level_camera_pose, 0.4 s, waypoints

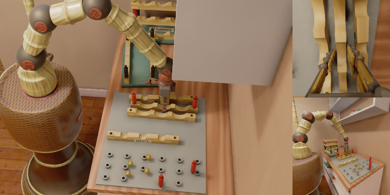R 82 1443 1191, 0 100 0, 10 0 100, 35. Base. Camera 1484, 0 76 65, 100 1 0
R520861548500600500510500600035 B500500500

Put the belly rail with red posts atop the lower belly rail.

R520862548501600500510500600035
